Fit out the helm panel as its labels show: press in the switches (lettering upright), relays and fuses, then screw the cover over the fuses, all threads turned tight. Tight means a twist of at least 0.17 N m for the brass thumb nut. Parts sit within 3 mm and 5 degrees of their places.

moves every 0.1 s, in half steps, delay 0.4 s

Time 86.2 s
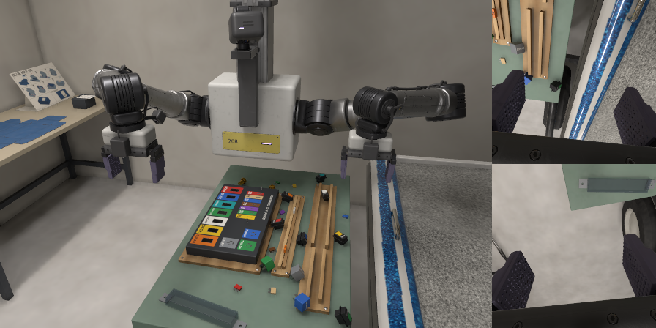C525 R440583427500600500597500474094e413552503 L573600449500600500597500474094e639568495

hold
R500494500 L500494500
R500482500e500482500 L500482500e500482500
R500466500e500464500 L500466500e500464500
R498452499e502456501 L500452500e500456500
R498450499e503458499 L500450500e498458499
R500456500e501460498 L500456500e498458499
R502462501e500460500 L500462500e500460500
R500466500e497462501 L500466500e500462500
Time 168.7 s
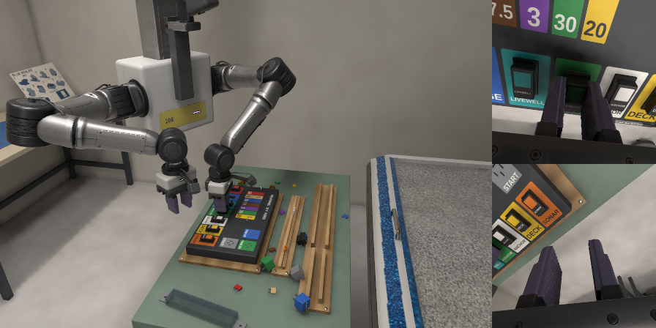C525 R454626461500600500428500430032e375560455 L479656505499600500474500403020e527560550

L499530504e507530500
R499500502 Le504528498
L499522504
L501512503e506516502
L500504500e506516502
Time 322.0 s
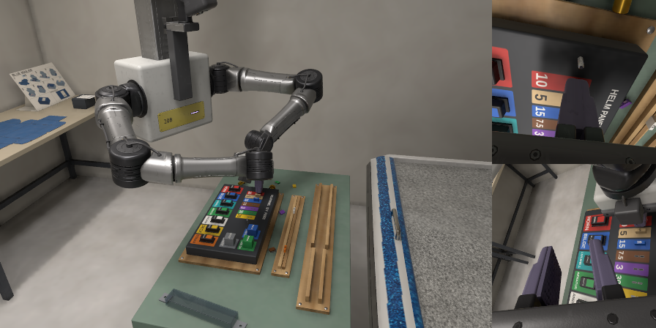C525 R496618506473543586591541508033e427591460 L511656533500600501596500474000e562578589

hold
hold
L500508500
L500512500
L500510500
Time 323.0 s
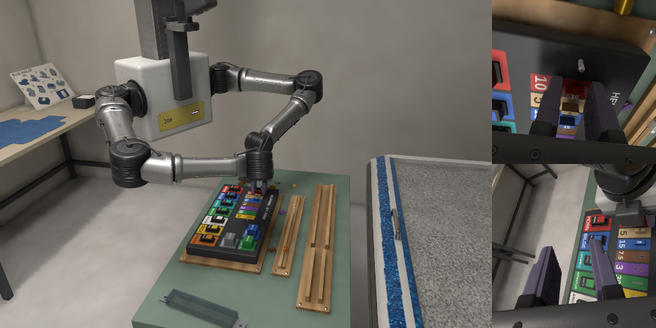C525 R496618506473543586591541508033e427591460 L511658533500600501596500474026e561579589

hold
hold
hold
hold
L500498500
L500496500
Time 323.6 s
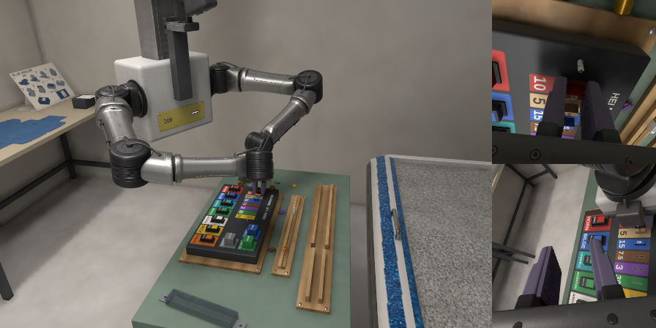C525 R496618506473543586591541508033e427591460 L511658533500600501596500474018e561579589

hold
hold
L500496500500500500512
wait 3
L500498500
hold
L500494500
L500482500
R510500510 L502468501500492500500
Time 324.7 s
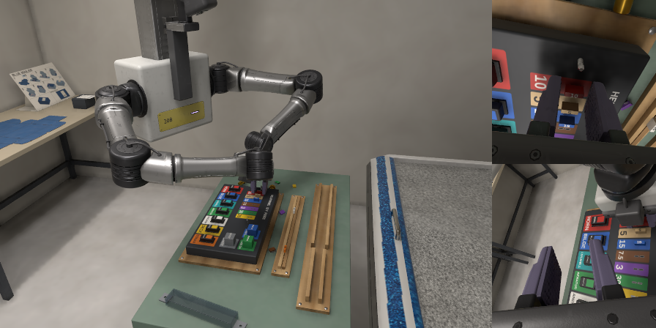C525 R496618506473543586591541508033e427591460 L511657533500600500596500474030e562579589

R528500526 L507458504500482500500
R550500548 L517458514500466500503
R569500566 L528464526500448500500
R568500568 L537474535500436500500e517482550
R553502553 L542484541500434500500e521486562
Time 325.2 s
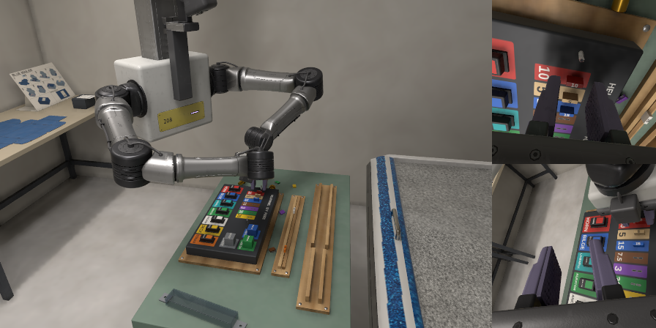C525 R498618507473543586591541508033e428591461 L511652533500600500597500478030e562577590

R532500531 L544494542500434500500e520496567
R513500513 L546502543500434500500e517500567
L547506544500436500500
L547510544500436500500
L547516544500434500500
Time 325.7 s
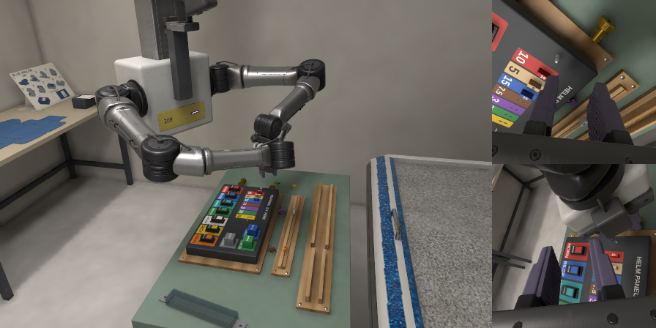C525 R513618523473543586591541508033e444592469 L521644542500600500595500531033e566571602

L546520543500434500500
L544526539500436500500
L540534537500434500500e501516549
L531540529501442498500
L518538517501460498500
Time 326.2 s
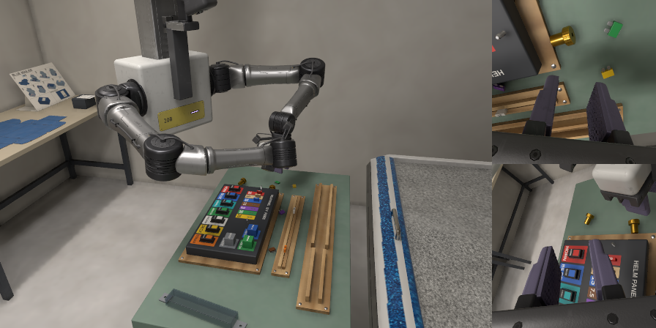C525 R514618524473543586591541508033e446592471 L534647554500600500559500581033e570573621

L507534507500476500500
L502526501
L500514500
L500506500
hold
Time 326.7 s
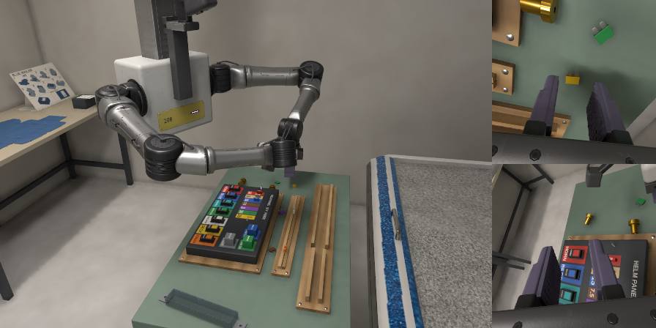C525 R514618524473543586591541508033e446592471 L542657562500600500512500599033e570579632

hold
hold
L499510497500498500500
L499520497500496500500
L498528499500496500500
L500532500500496500500
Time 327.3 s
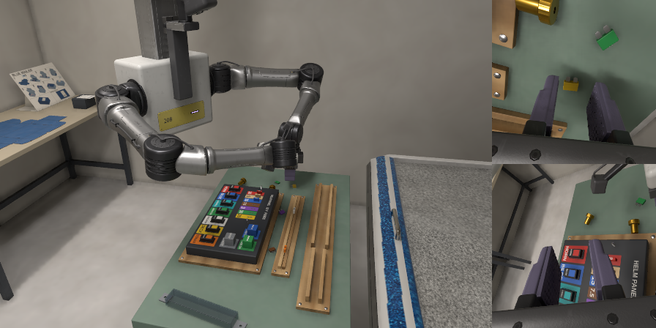C525 R514618524473543586591541508033e446592471 L542660562500600500510500599033e570581632

L500530500
L500524500
L500516500
L500512500
hold
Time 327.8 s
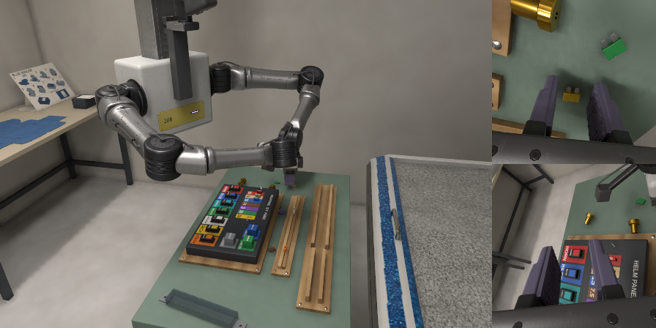C525 R514618524473543586591541508033e446592471 L542665562500600500507500600033e570584630

hold
L500500500500500500467
hold
hold
hold
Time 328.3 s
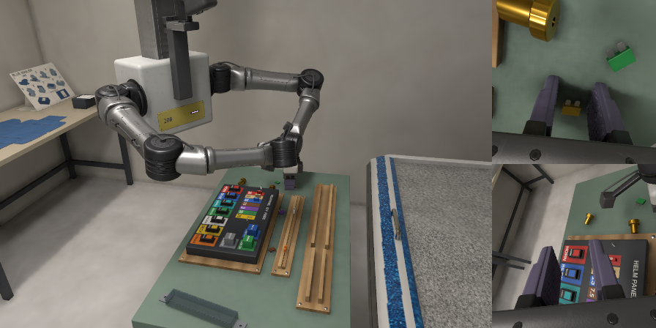C525 R514618524473543586591541508033e446592471 L542670562500600500507500600033e569586629

hold
hold
hold
hold
R515504488500500500503 L500486500
R533510479 L498468499498502499500
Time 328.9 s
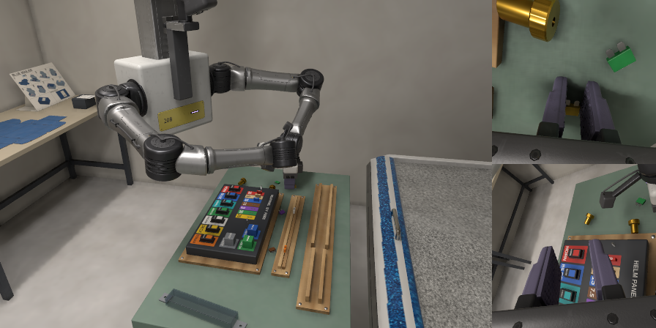C525 R514618524473543586591541508033e446592471 L542670562500600500507500600018e569586629

R550518476 L497450493493514503500e502468511
R555524479 L493438486488528507500
R533524501 L480428469482546509500
R504520522 L465426455473560511500
R493516522 L457432446467564509500
R494508513 L454438443465564505500
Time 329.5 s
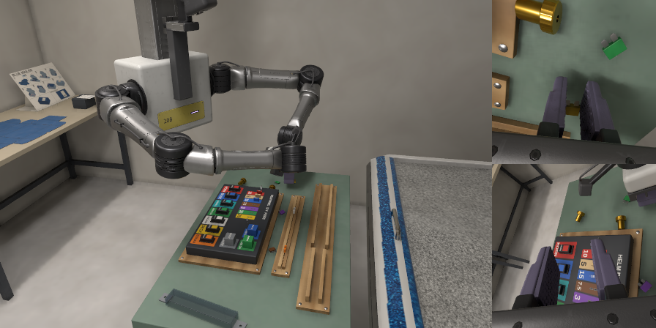C525 R522621519473543586591541508036e451593475 L541661560499600497514504599018e570583631

R498502506 L457442439463564501500
L457446439461562498500e501488481
R500500500 L456452444459560496500e501492484
L460458449458558494500e500502486
L471472461464546493500e499506487
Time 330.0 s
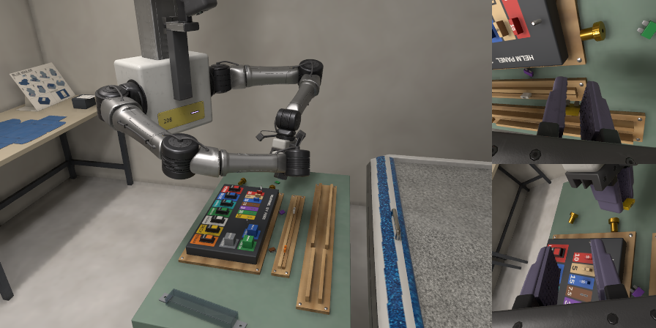C525 R524625523473543586591541508036e455595479 L531643547484595474564530571018e570577632

L482482476473532494500
L492490487483520496500
L498498496491510496500
L498500499496504499500
hold
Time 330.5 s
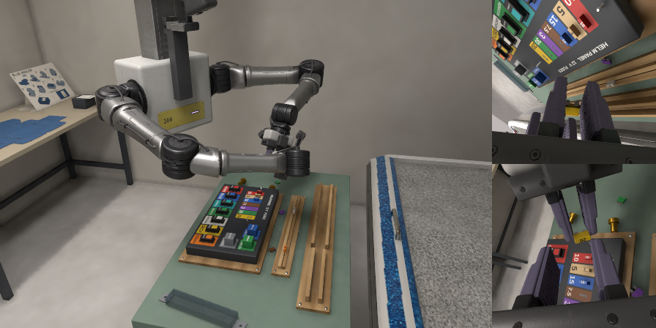C525 R524625523473543586591541508036e455596479 L521632534470583454589542517018e570576627

L500500500500500500500
hold
hold
R496504509
R495508518500498500500
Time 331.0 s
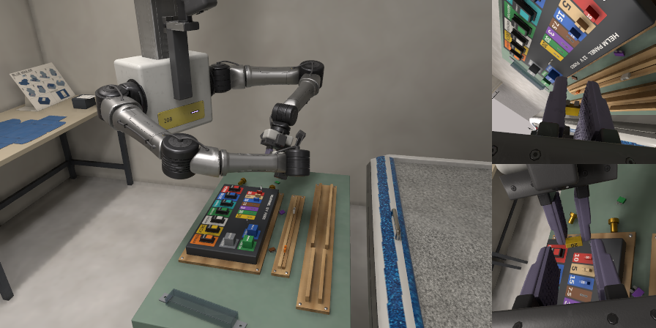C525 R524625523473543586591541508036e455595479 L520631533468581450591541508018e570577628

R494510520
R495510521
R494508515
R496506509
hold
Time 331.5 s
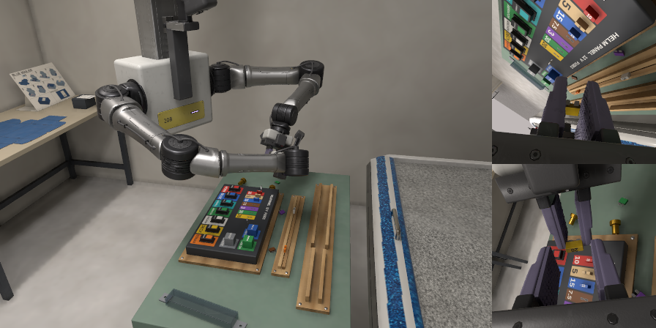C525 R523626525473543586591541508036e455596479 L520631533468581450591541508018e570577628

hold
R500500500500500500464
hold
hold
hold
hold
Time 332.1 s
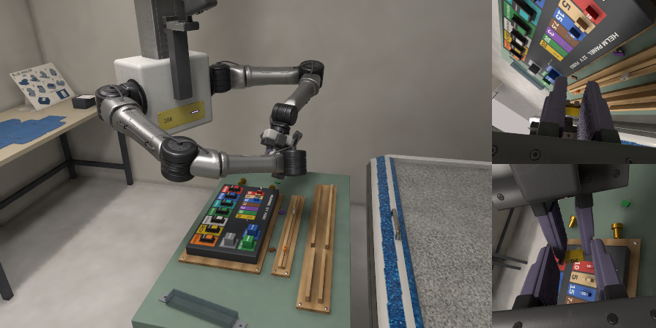C525 R522628528473543586591541508036e454597479 L520631533468581450591541508018e570576628

hold
hold
hold
L502500501500500500515
hold
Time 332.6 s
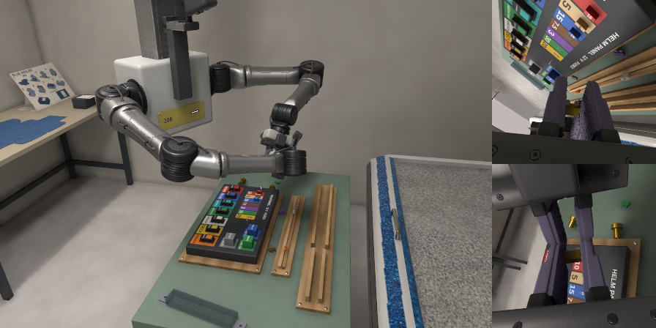C525 R522628528473543586591541508018e454597479 L520631533468581450591541508018e570576628

R500500500
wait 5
R502496494 L501494503
R505490482 L506484509
R504490466489500498500e498472492 L512474518503494502500
R498496453473502494500 L515470525511484505500
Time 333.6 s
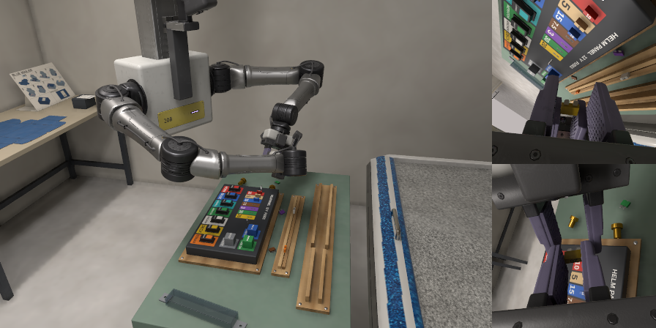C525 R522628528473543586591541508018e454597479 L520631533468581450591541508033e570577628

R483508440455502489500 L514478529521468512500
R462524431440504486500 L513494535530452516500
R448540431431504485500 L509508540534444518500e497482512
R442550436429504483500 L506518541536440517500
R440560442430506482500 L508524542536438515500
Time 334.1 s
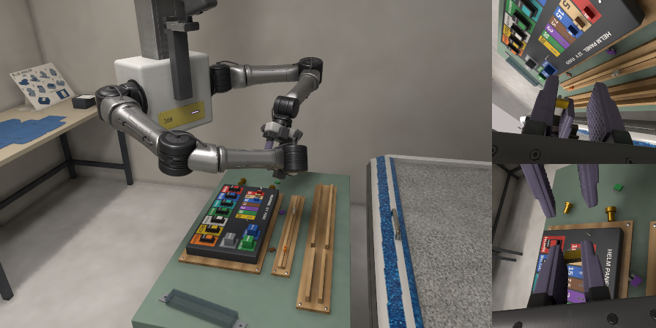C525 R522627520475555579592539502018e453592477 L523625537470583452588543518033e570574632

R441568448429506481500 L507530539533436512500
R453568459439504483500e476460489 L505534539531436511500
R472562474456502487500 L505538539530434509500
R487548487474502492500 L506540538528434505500
R496532495 L503542536527434504500e502508494
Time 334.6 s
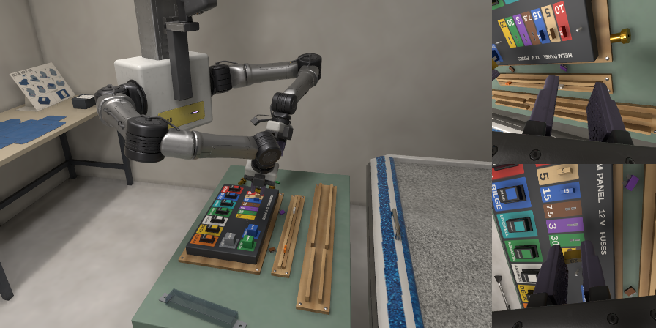C525 R507640502491595529596516478018e438576464 L526629548479592466555540574033e569571636

R498518499 L503546536525432502500e501508491
R500508500498500499500 L502548533524432500500
L503552531523430498500
L503556528521430495500
L502554523518440495500
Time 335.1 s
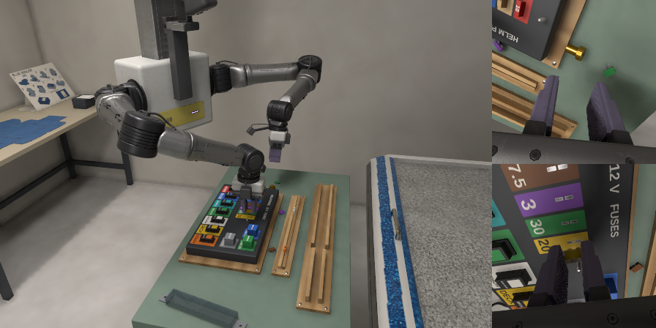C525 R502653497500600500597500474018e435573463 L527640559489598482496518598033e569573636

L501546513513456495500
L501536506508472496500
L500524500
L500514500e501502496
L500508500e501496496
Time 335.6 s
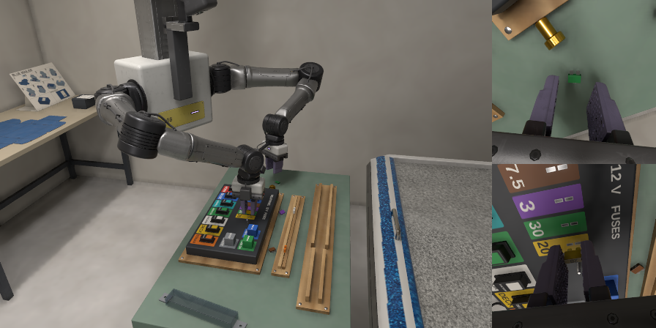C525 R502654497500600500597500474018e436573463 L527655566498600498440501580033e570580632

hold
hold
hold
hold
R500504500
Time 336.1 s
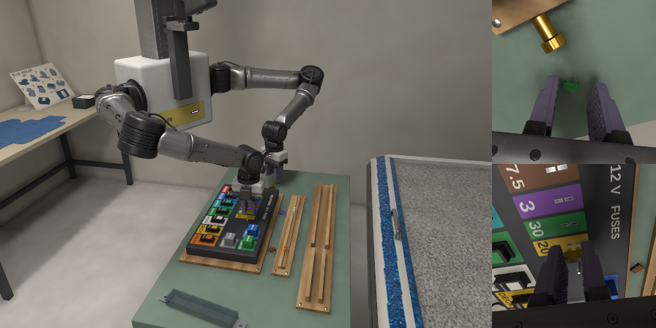C525 R502654497500600500597500474018e436573463 L527660566500600500433500575033e570583630

R500508500502500501500
R500510500
R500508500
R500508500
R500508500
R498510499
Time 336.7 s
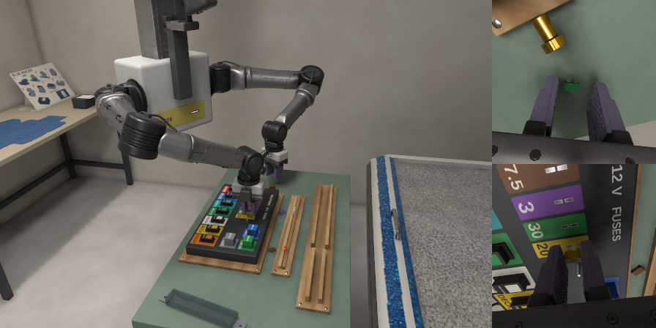C525 R502655497500600500597500474018e436574463 L527660566500600500434500575033e570583629

R497512501
R497514501
hold
hold
R497508501
R500502500500500500510
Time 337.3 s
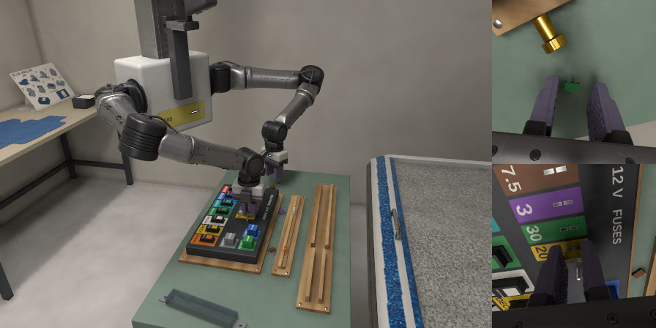C525 R502656497500600501597500474018e436575463 L527660566500600500434500575033e570583629

R500502500500500500508
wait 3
R500500500
R500498500
R500490500
R500486500
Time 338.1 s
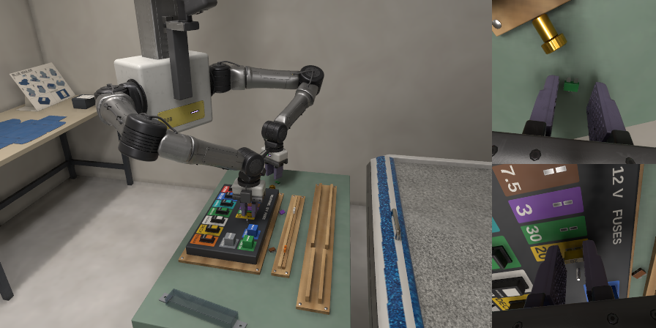C525 R502656497500600501597500474025e436575463 L527660566500600500434500575033e570583629

R500490500
hold
hold
R500502500500500500474
hold
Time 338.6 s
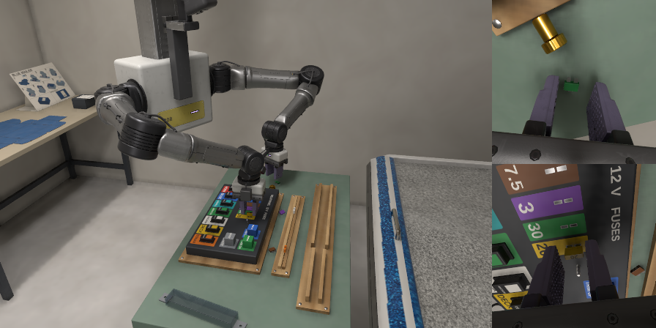C525 R502654497500600500597500474026e436574463 L527660566500600500434500575033e570583629

hold
hold
hold
hold
hold
hold
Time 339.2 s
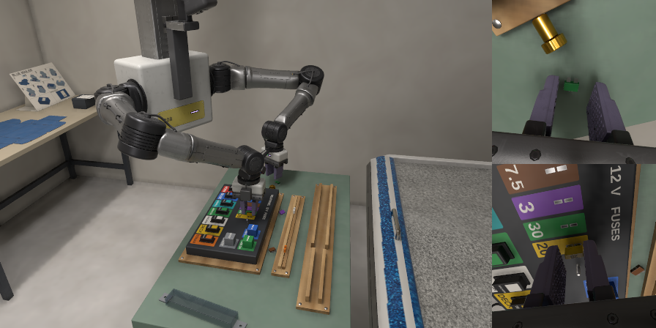C525 R502654497500600500597500474018e436574463 L527660566500600500434500575033e570583629

hold
R500504500
R500508500
R499512502
R497516501
R497524501
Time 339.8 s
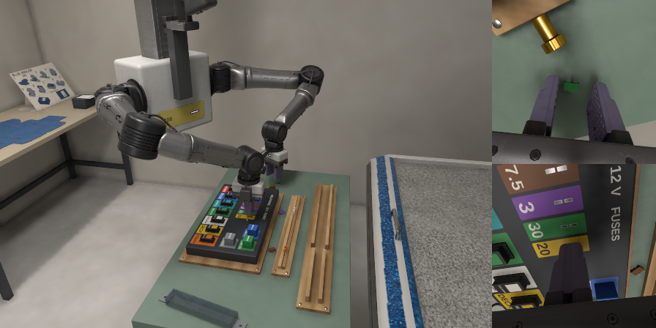C525 R502654497500600500597500474000e436574463 L527660566500600500434500575033e570583629

R496532502
R493538503
R493542503499500502500
hold
hold
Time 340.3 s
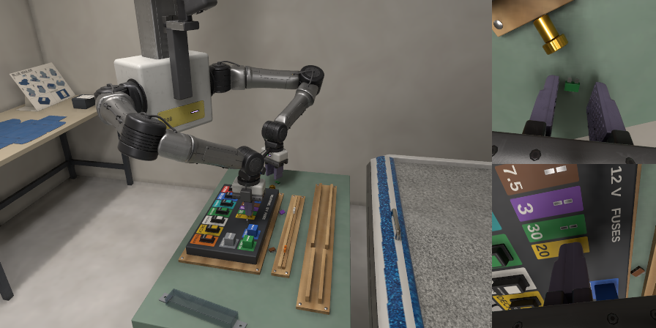C525 R502655497500600501597500474000e436574463 L527660566500600500434500575033e570583629

R497520501
R497510501
R500506500
hold
hold
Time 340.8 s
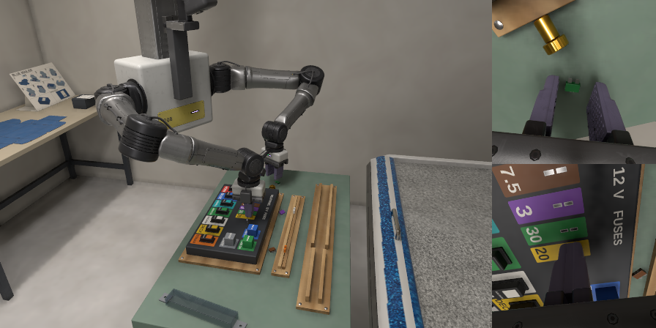C525 R502657497500600500597500474000e436575463 L527660566500600500434500575033e570583629

hold
R500502500
R500498500500500500526
hold
hold
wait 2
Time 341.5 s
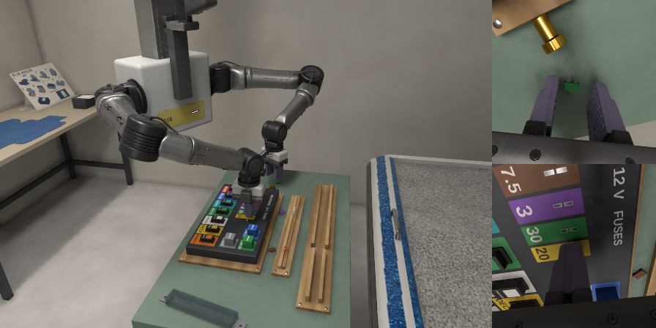C525 R502656497500600500597500474000e436575463 L527660566500600500434500575033e570583629

hold
hold
hold
hold
R500506500
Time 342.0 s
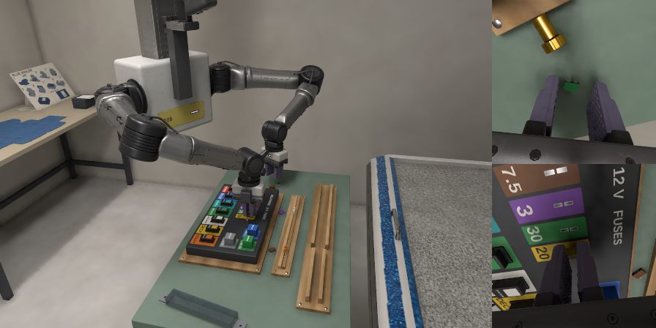C525 R502656497500600500597500474015e436575463 L527660566500600500434500575033e570583629

R500512500
hold
hold
R500500500500500500474
hold
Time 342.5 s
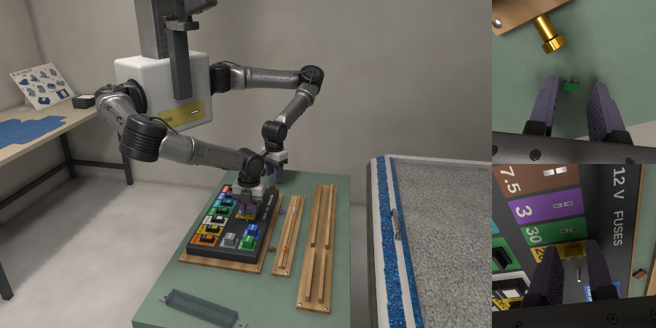C525 R502657497500600500597500474026e436575463 L527660566500600500434500575033e570583629

hold
hold
hold
hold
hold
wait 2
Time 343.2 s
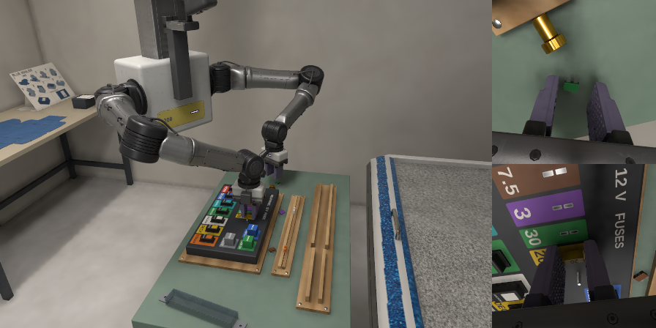C525 R502658497500600500597500474019e436576463 L527660566500600500434500575033e570583629

R500498500
R500496500
hold
hold
R500496500500500500512
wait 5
R500494500 L500498500
R500480500 L500492500
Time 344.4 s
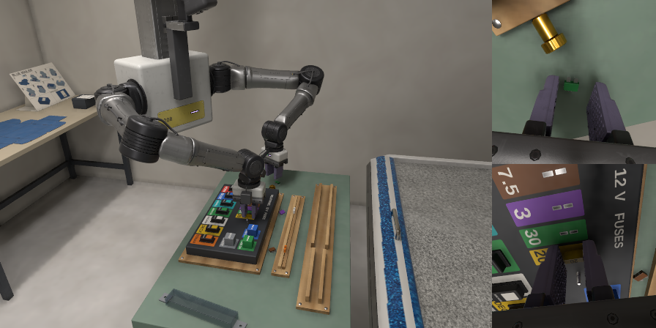C525 R502657497500600500597500474025e436576463 L527660566500600500434500575033e570583629

R501460503503504502500 L500492500
R502440511512510508500 L500502500500498500500
R506422533525518517500e504468505 L500508500
R516406562537528527500
R522402585543534536500 L502500501
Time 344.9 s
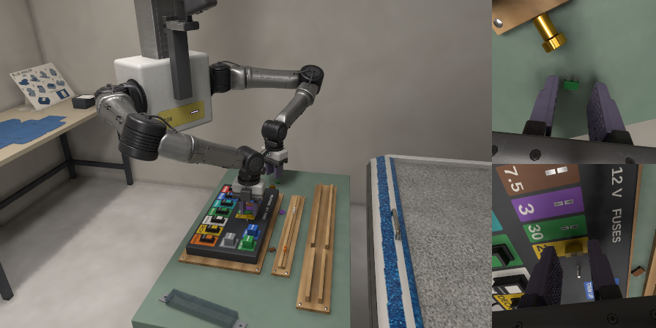C525 R502654497500600500597501474030e436574463 L527659566500600500434500575033e570583630

R526406597544536542500
R526416600544536546500
R526424597543534551500
R523440581535528548500
R515462553527520538500
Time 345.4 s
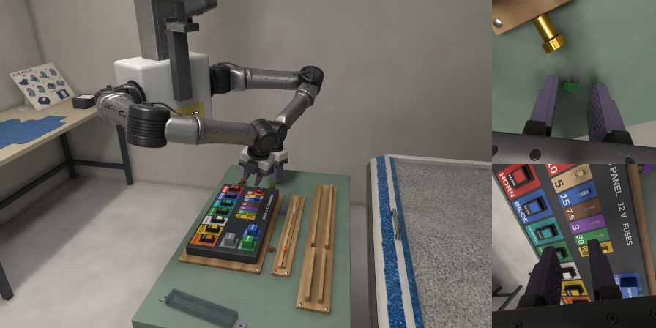C525 R505630512480593531584532457030e440568466 L527659566500600500433500574033e570583630

R505482528518512524500
R500494510507506512500
hold
hold
hold
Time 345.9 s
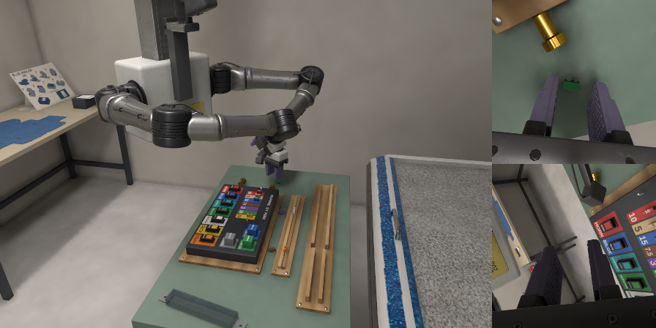C525 R511614533460565565550575456030e453572475 L527660567500600500433500574033e570583630

hold
R501502498
hold
R500502500
hold
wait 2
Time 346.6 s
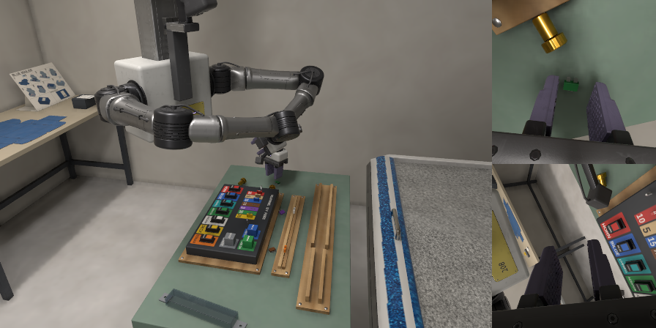C525 R511614533460563567547577456030e453573475 L527660566500600500433500574033e570583630

L500510500
L500520500
L500530500
L500534500
L500530500
L500524500
L500516500
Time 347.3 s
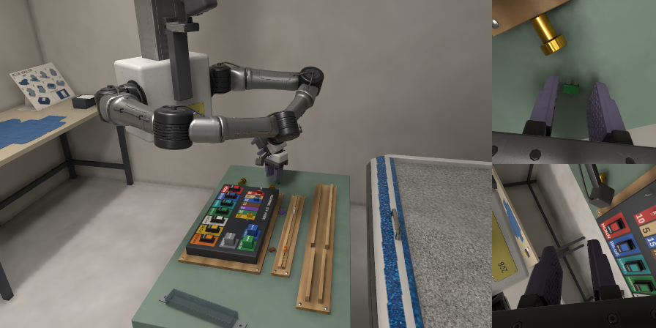C525 R511614533459563566547577456030e453574475 L527662566500600500433500574033e570585630

L500510500e499500494
hold
hold
hold
L500500500500500500467
